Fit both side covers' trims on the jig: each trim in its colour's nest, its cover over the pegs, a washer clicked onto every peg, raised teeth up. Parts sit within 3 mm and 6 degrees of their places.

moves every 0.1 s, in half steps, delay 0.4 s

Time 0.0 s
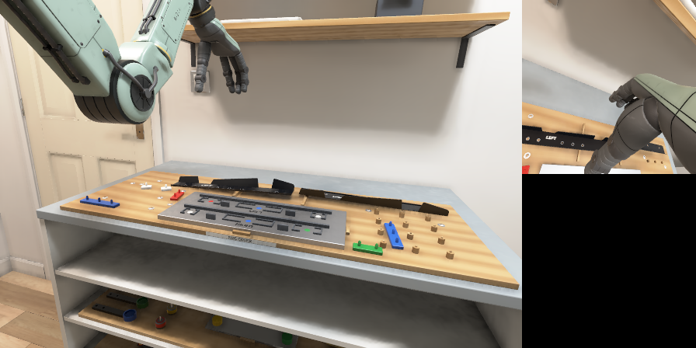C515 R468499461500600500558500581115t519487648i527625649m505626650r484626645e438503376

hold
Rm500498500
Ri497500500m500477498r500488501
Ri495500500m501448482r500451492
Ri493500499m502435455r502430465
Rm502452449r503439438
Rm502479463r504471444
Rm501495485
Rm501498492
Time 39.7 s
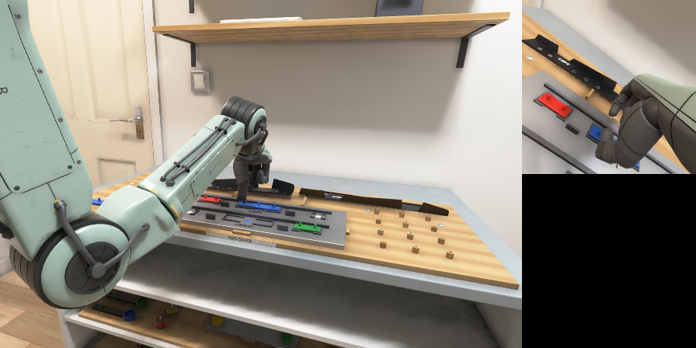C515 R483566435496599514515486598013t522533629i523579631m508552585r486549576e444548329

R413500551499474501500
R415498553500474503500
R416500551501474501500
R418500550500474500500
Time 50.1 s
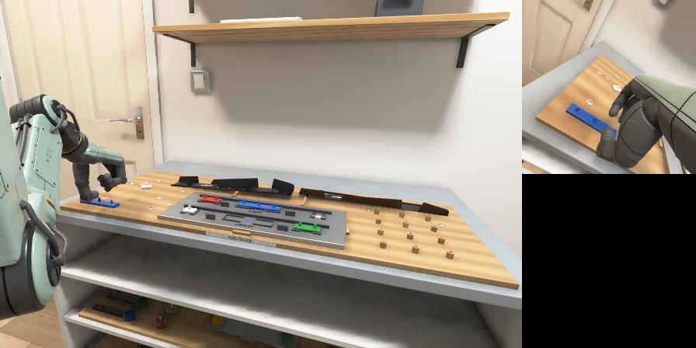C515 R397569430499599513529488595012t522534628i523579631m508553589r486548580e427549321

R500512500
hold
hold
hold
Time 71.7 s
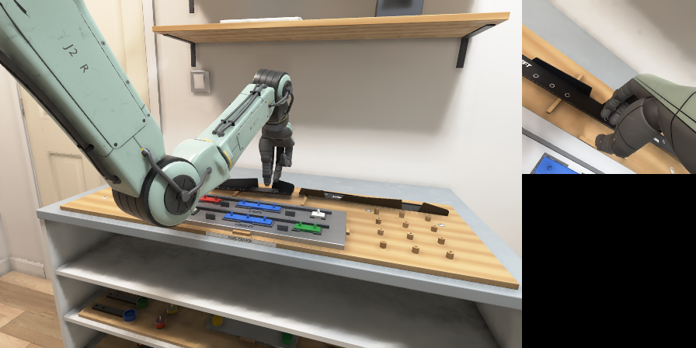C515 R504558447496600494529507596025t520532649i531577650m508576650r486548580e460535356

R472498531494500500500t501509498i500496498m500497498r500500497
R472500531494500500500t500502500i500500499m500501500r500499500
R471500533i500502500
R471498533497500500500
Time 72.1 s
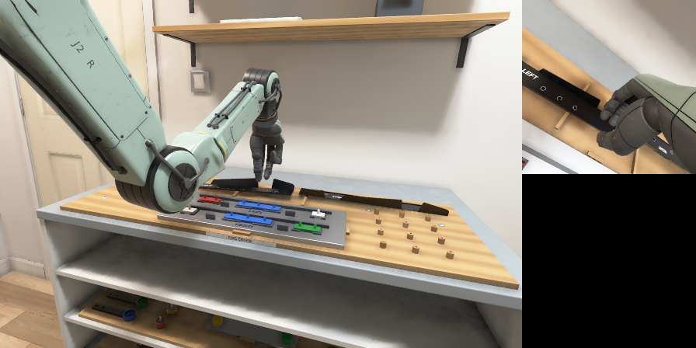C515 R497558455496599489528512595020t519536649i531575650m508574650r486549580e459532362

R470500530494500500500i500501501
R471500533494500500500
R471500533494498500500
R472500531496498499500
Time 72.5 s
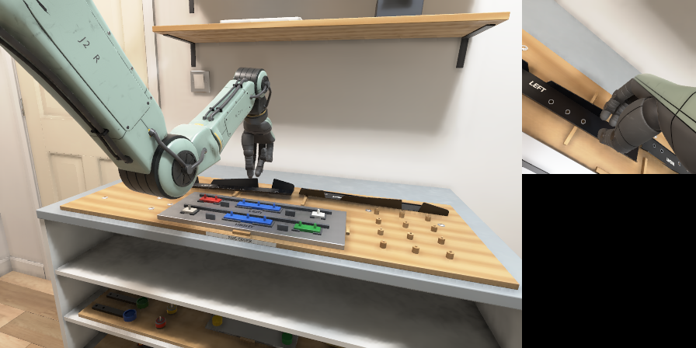C515 R491558461496599486528515595017t520538648i531574649m508575650r486548579e457529368

R472502531496500499500
R472504531496500502500
R475510528496500502500
R480514522497500500500
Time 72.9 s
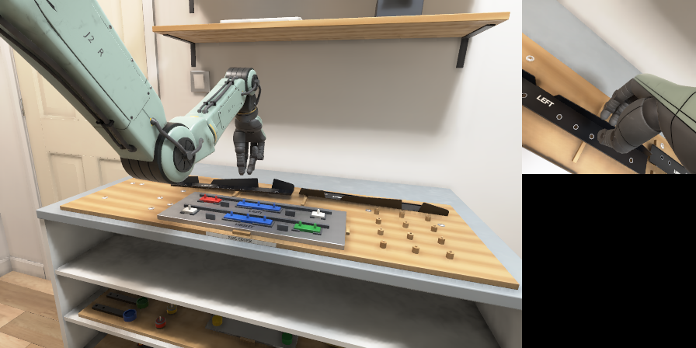C515 R485558468496598481527520594018t519538649i531575650m508575650r486548580e455525375

R489510512
hold
R501500499
hold
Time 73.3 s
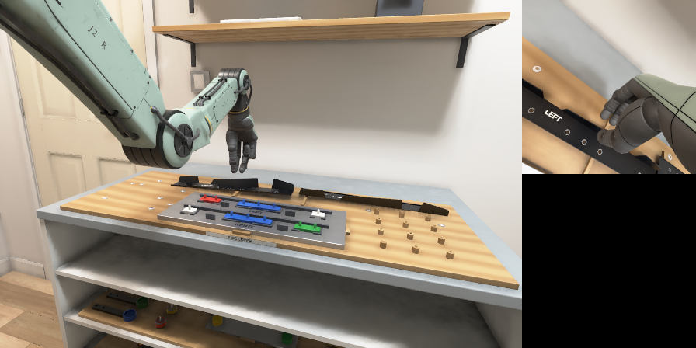C515 R478560475495597477527524593018t519538649i531575650m508575650r486548580e453521380

hold
hold
R497510497500500497500
R495520493498500496500
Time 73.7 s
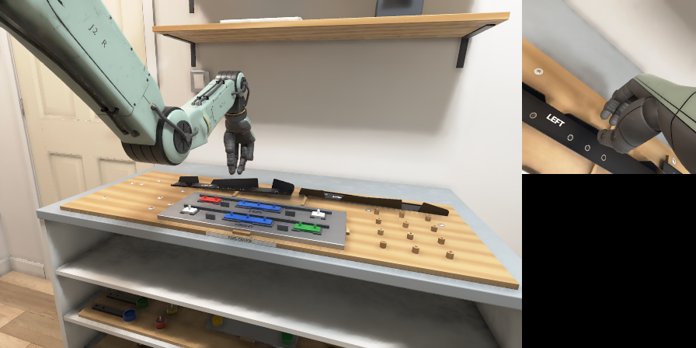C515 R478560475495597477527523593018t519538649i531575650m508575650r486548580e453521380

R497526492
R497524492
R498522493
R498518496
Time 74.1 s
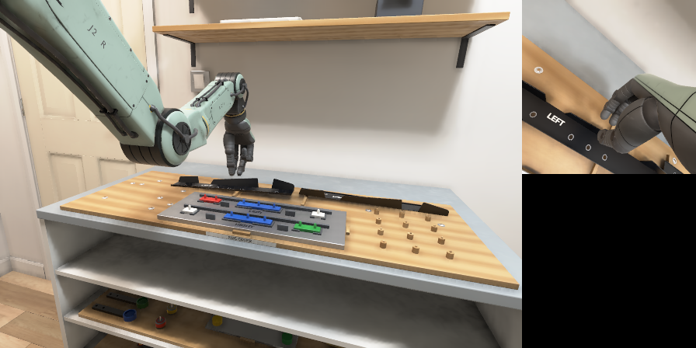C515 R477563475497597476528523593018t519538649i531575650m508575650r486548580e452522379

hold
R499502499
hold
hold
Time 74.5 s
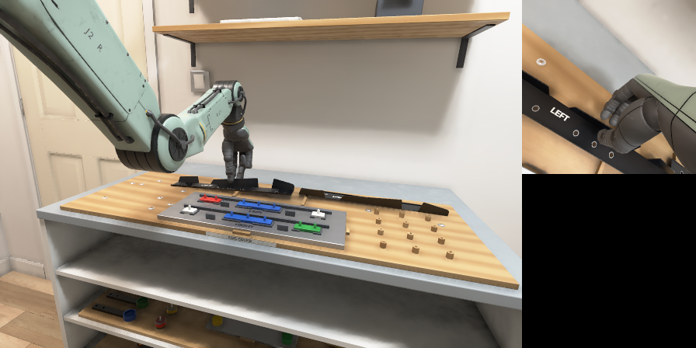C515 R477568473497597476528524593018t519538649i531575650m508575650r486548580e451524377

Rt500502500i500498500m500498500
Rt500505500i500494500m500495500
hold
Rt500505500i500494500m500495500
Rt500504500i500494500m500495500
Rt500504500i500494500m500495500
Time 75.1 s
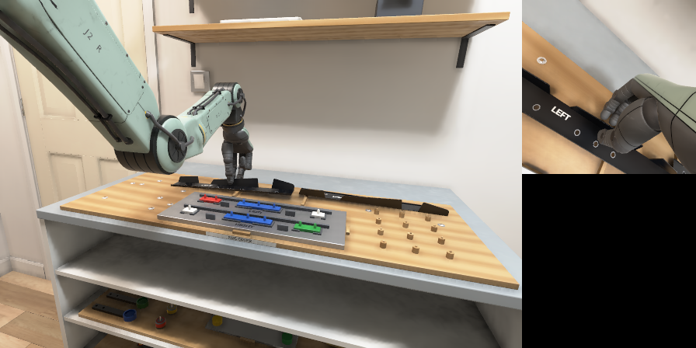C515 R477568473497597476528523593016t520539649i531574650m508574650r486548580e451524377

Rt500504500i500494500m500495500
Rt500504500i500496499m500495500
Rt500506498i499496498m500498499
Rt502518493i498491496m500494496r500501497
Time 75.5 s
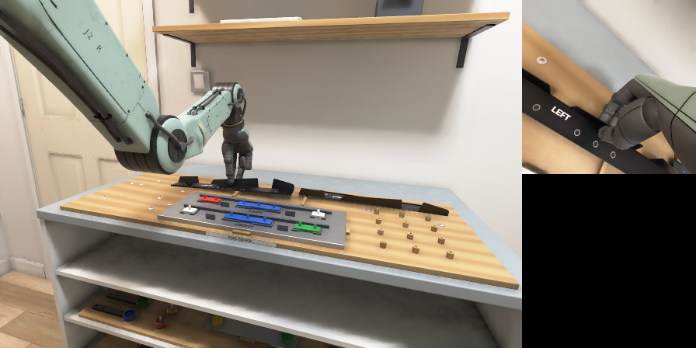C515 R477568473497597476528523593003t520544649i531566651m508567650r486548580e451524377

Rt503528487i496486494m499489493r500500496
Rt504530486i496485493m499487492
Ri496484493m498486492r500500497
Rt504528487r500500497
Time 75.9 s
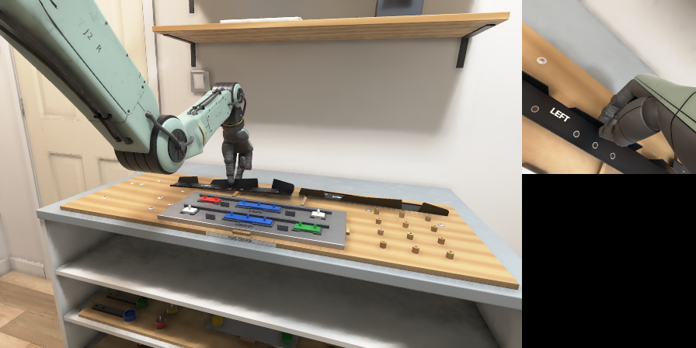C515 R477568473497597476528523593000t520546649i531563650m508564650r486548580e451524377

Rr500500497
Rt504529487r500501497
R501496499r500501497
R501482499
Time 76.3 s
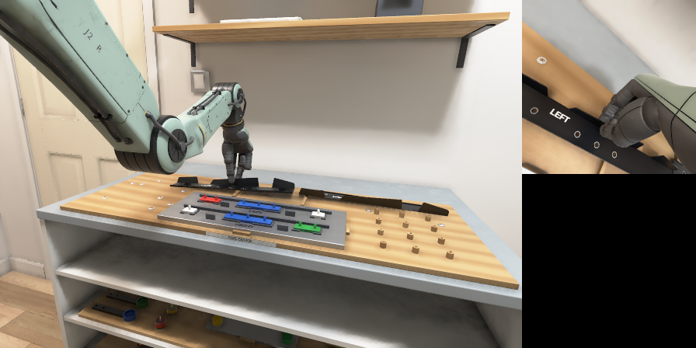C515 R477568473497597476528523593000t519548648i531563650m507564649r486548575e451524377

R503464494r500501497
R516454474
R531454447
R544470424500502503500i495484493r500502498
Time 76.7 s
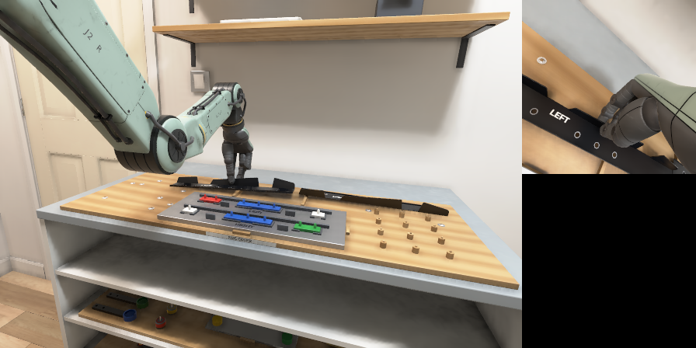C515 R477566473497597476528524593000t519548648i532562650m505564649r486549571e451524377

R552486412
R555496407499500504500
R553496408
R549496412497500503500
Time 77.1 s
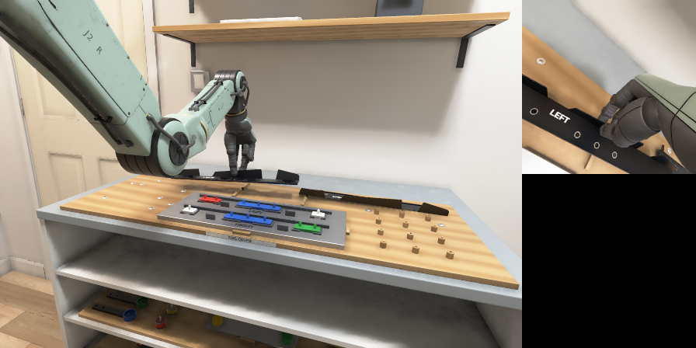C515 R481558465497597477528523593000t519548648i532562650m505564649r486550569e454527372

R545496420
R536496439499502501500
R525498460
R513500479499500501500
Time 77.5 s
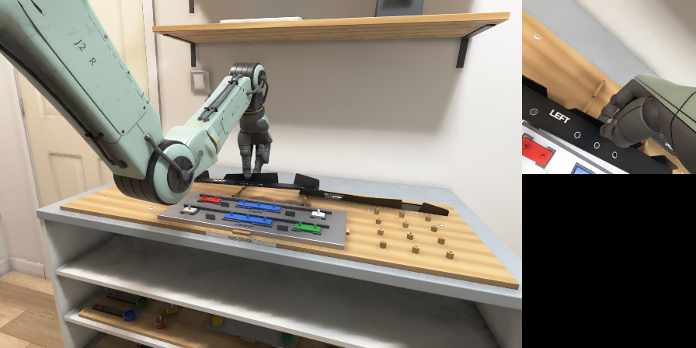C515 R493556446495597478528522593000t519548648i532562650m505564649r486552567e458534360

hold
hold
hold
R500506500503502500500i495483492m502486493
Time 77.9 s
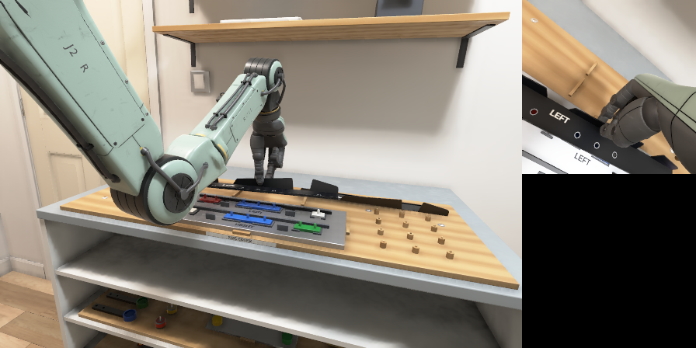C515 R500556434494597478528523593000t519548648i532562650m505564649r486552567e460536354

R500516500507504498500
R499520499510506498500
R499520499510506498500t502529487m498487493
R500518500
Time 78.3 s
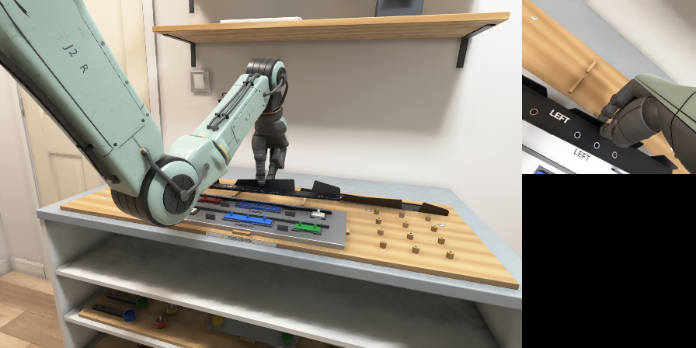C515 R500556434493597478528523593000t519548648i532562650m505564649r486552567e460537354

R500518500504502498500
R500514500
R500512500
R500514500
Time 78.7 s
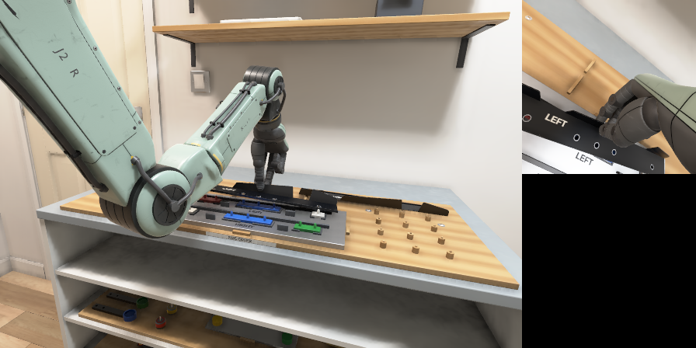C515 R500561434494599485532516593000t520548648i535560649m509565650r486552567e457539349

R500514500t503530486i491484492m498486492
hold
R500504497t504529487m498485492
Rt507528488i500484493
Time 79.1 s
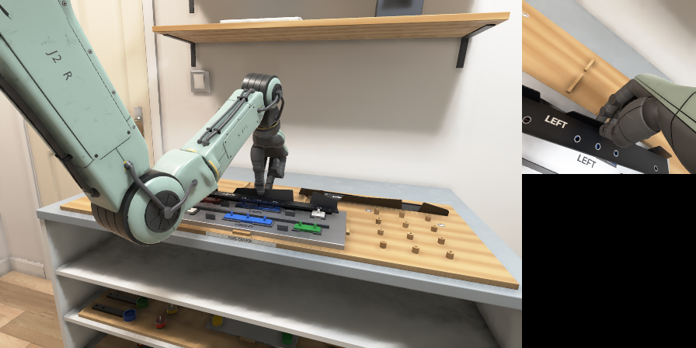C515 R500563434494599486533515593000t520548648i535560649m509565650r486552567e456540348

R501502499
Rm500484491
R500492500i495483492
R499482499
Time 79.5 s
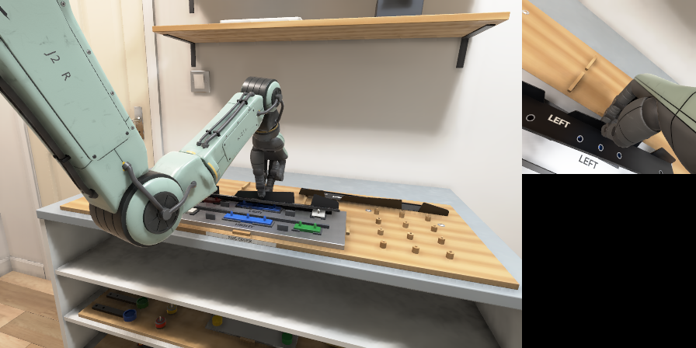C515 R500564434494599486533515593000t517549647i525563650m507565650r486552567e456540347

R500478500
R500476500
R500476500
R500478500
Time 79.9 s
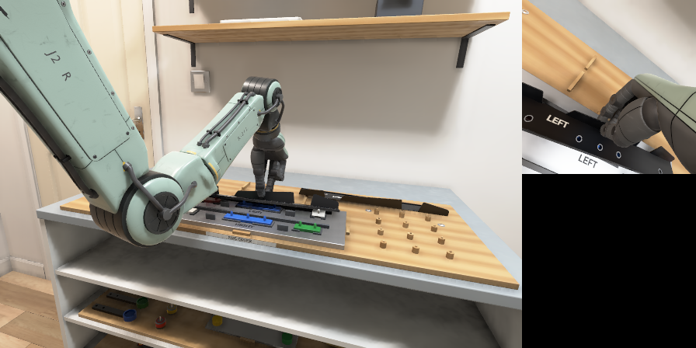C515 R500563434494599486533515593000t519549648i531562650m509565650r486552567e456540348

R500486500
hold
hold
hold
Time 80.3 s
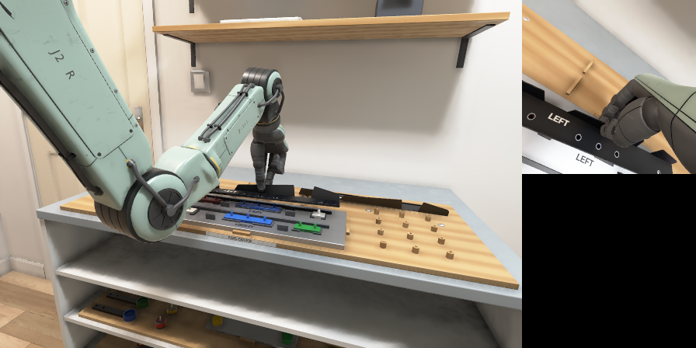C515 R500558434494599486533515593000t518549648i530562650m509565650r486552567e457539350

R500500500503502500500
R499502499507502498500
R498502496510502498500
R498500496510502498500
R500502497507502498500
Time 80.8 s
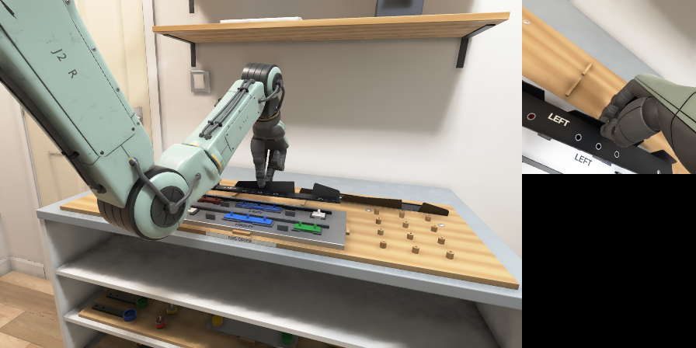C515 R500557434494599486533515593000t518549648i530562650m509565650r486552567e457539349

R500502497507502498500
R500502497508502497500t508528488
R498504496508502497500
R498502496510504498500
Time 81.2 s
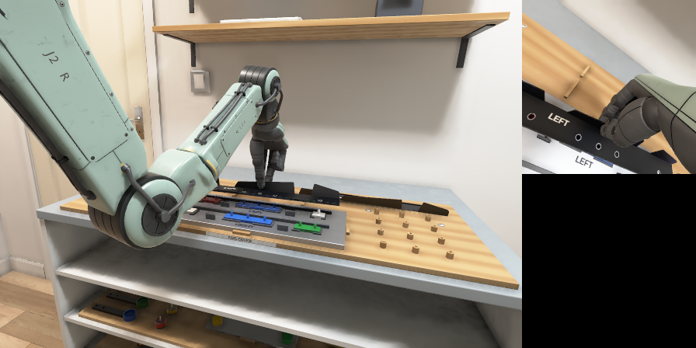C515 R500558434496600494535508593000t518549648i530562650m509565650r486552567e455541346

R500502497510504498500
R499502499507502498500
R499502499507502498500
R500504497508502497500
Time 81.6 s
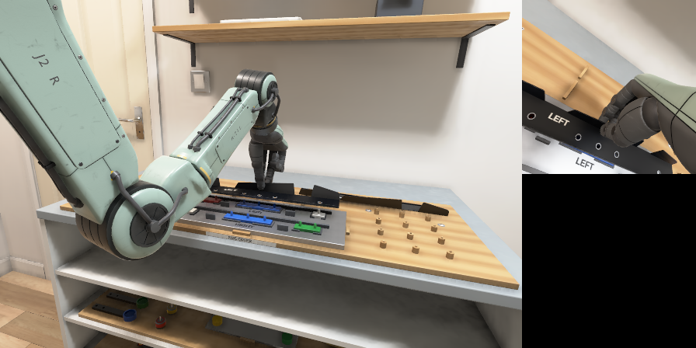C515 R500558433498600500537501593000t519549648i530562650m509565650r486552567e452543341

R498502496508502497500
hold
hold
R501500501
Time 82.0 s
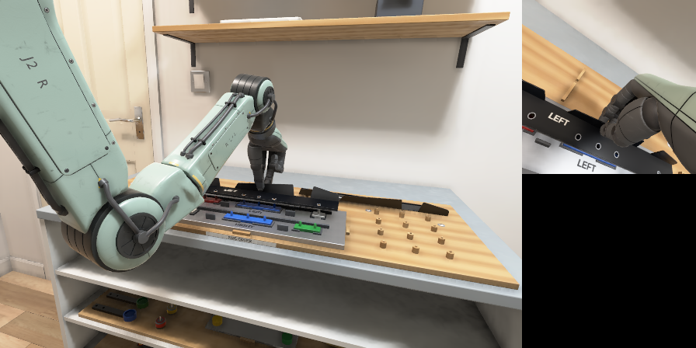C515 R500559433499600506538495592000t519549648i530562650m509564650r486552567e450545338

hold
hold
hold
R500502497503498500500
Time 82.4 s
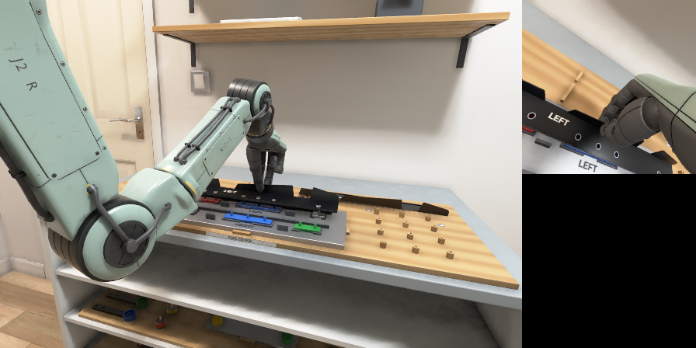C515 R499559433500600509539492592000t519549648i530562650m509564650r486552567e449545336

R498506496504498498500
R498508496504498498500
R500508497t509528487i497484493m498484491
R500510500
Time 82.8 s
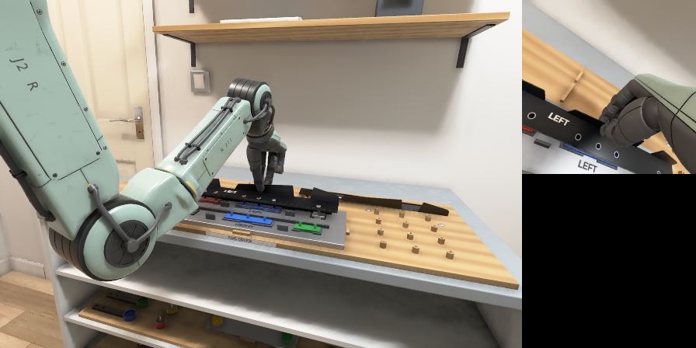C515 R499559433500600509538491592000t519549648i530562650m509564650r486552567e449546336

R500510500
R500510500
R499510501
R499506501
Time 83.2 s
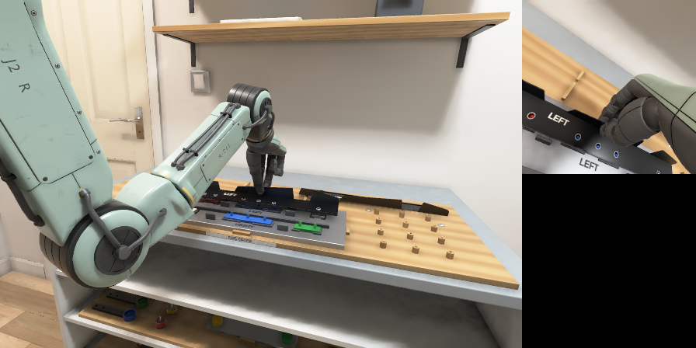C515 R499561432501599511537489592000t520548648i532562650m512564649r486552567e448546334

hold
R499502499
hold
Rt506522491i495487495m496487493
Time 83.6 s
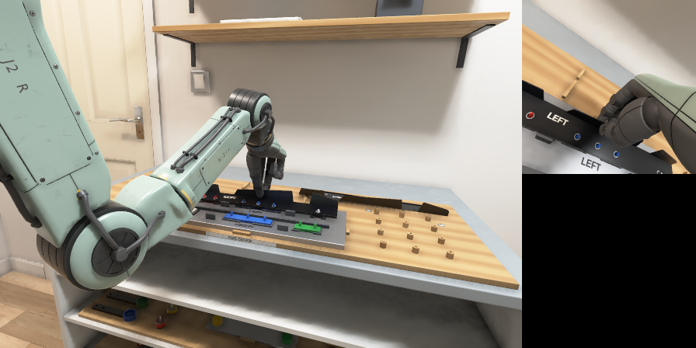C515 R500563432501599511537489592000t521549648i533562650m512564649r486552567e448546333

Rt502507498i498496499m498496498
Rt500499500i500500499m500501500
Ri501500500
Rt500499500i500501500
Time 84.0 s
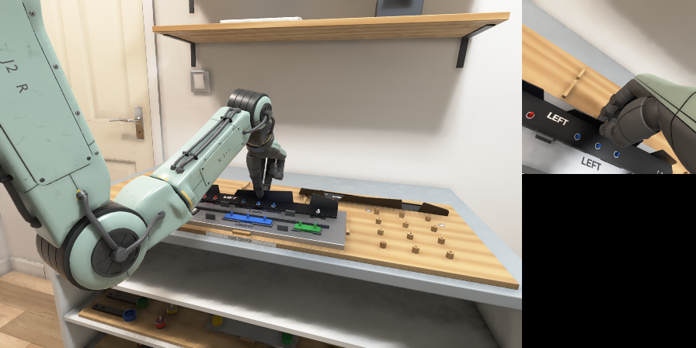C515 R499563432501599511537489592000t521548648i532562650m511564650r486552567e447546333

Ri500501500m500500499
Rt501497500i500503499m500502499
Rt500493499i500510499m500508499r500498503
Rt500489500i499511499m499511500r500497507
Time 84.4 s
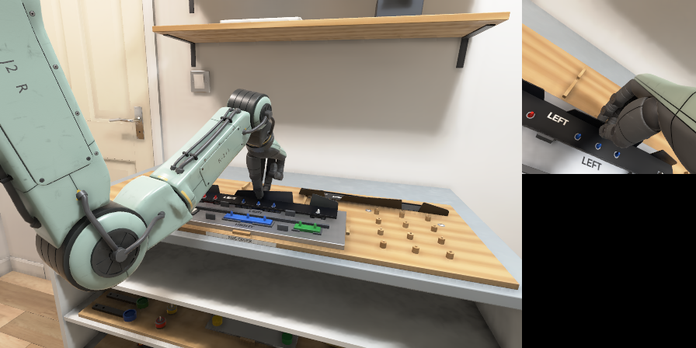C515 R499563432501599511537489592000t520546648i533564651m512566650r486552567e447547333

Rt499493500i498508500m498507500r500497509
Rt499497501m497502501r500498508
Ri499500501r500500506
R501498501r500500503
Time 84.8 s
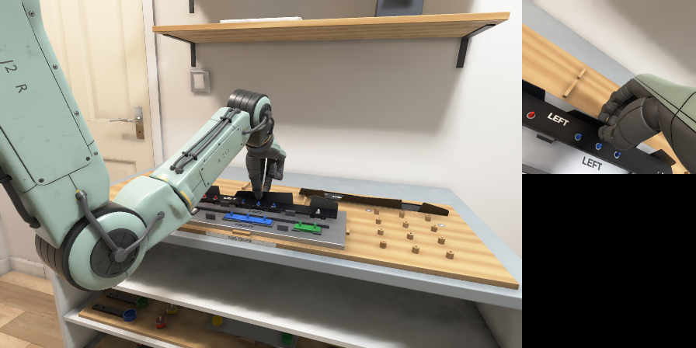C515 R499563432501599511537489592017t520538648i532574649m511575649r486549572e447547333

R503484506493500502500m499499500r500500502
R502468510489500503500
R502456510
R502454504500500500500
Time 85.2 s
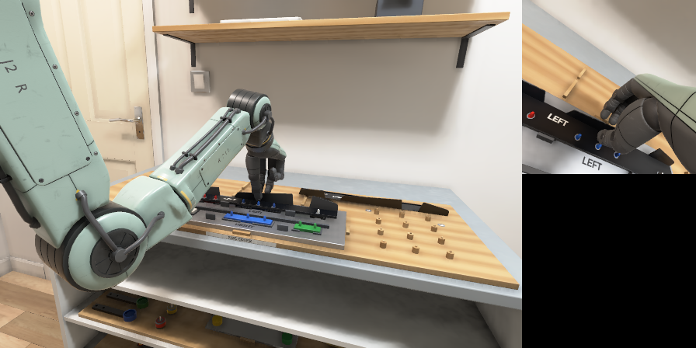C515 R499563432500599510537490592019t519537649i531575650m509575650r486549579e447546333

R500474494507500498500
R498498487508500497500
R498506490506500497500
hold
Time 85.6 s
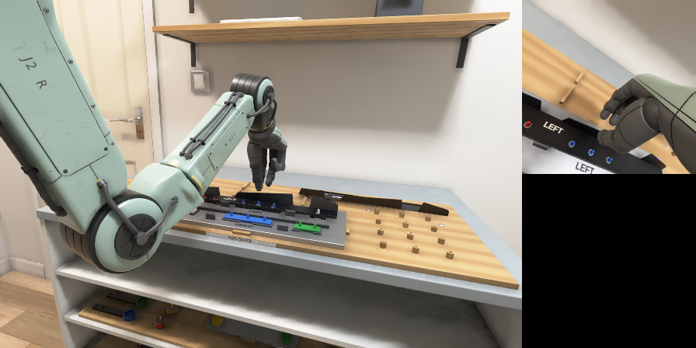C515 R500555434499600507537494593019t519537649i531575650m508575650r487548580e452544340

R500502500
hold
hold
hold
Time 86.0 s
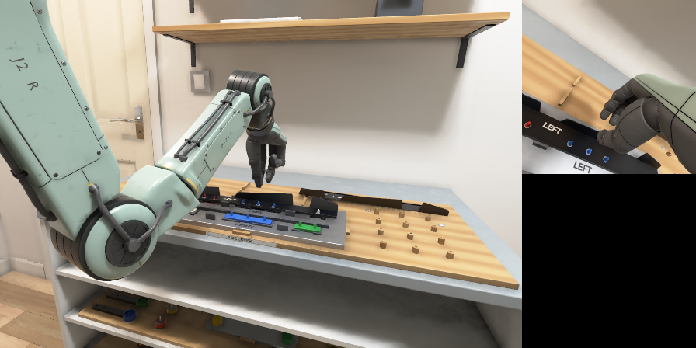C515 R499554432501599511537489592019t519537649i531575650m508575650r487548580e450545336

B501500503
B503500512
B505500526
R497500503 B508500539
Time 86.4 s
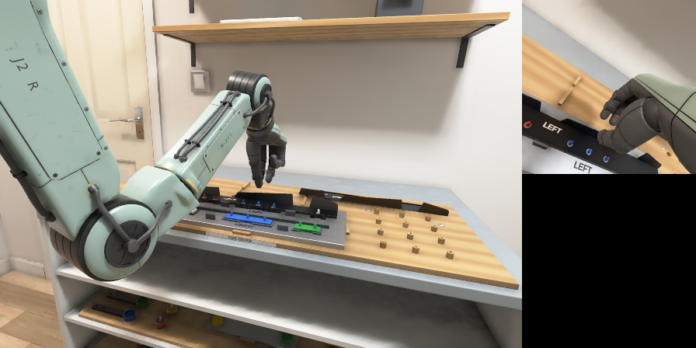C515 R499555432501599511537489592019t519537649i531575650m508575650r487548580e450545336

B510500549
B511501554
B512501557
B512501554
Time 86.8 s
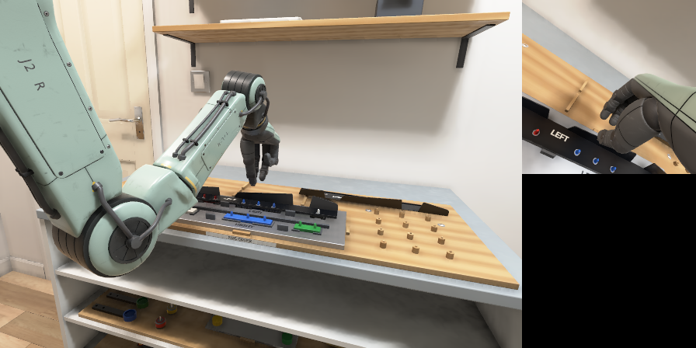C515 R489554441500599511529489595019t519537649i531575650m508575650r487548580e449545340

R500500500 B510501549
B508500541
B506500530
B504500517
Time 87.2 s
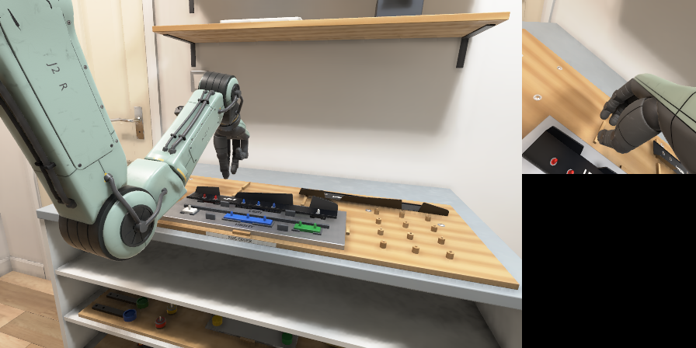C515 R468555455498599511512489599019t519537649i531575650m508575650r487548580e445545348

R503500498
hold
hold
hold
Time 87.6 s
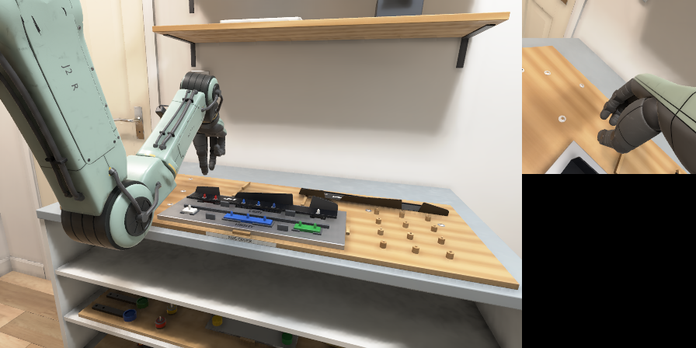C515 R457555460498599511504489599019t519537649i531575650m508575650r487548580e443545352

hold
hold
R500492500e500492500
R500478500e500480500
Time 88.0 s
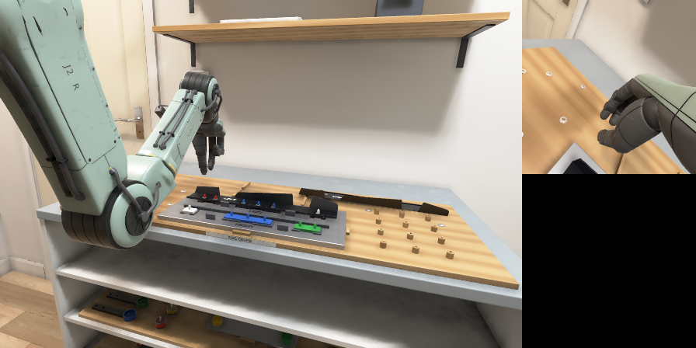C515 R458555460498599511505489599019t519537649i531575650m508575650r487548580e443545352

R500472500e500472500
R500478500e499476498
hold
hold
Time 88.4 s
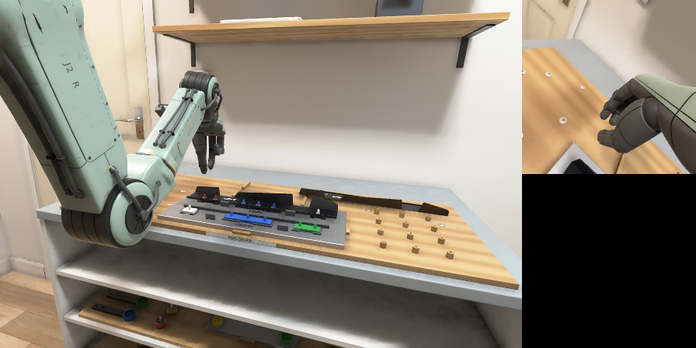C515 R458552460498599511505489599019t519537649i531575650m508575650r487548580e443543352

hold
hold
R502484499500502500500
R508472498500506500500
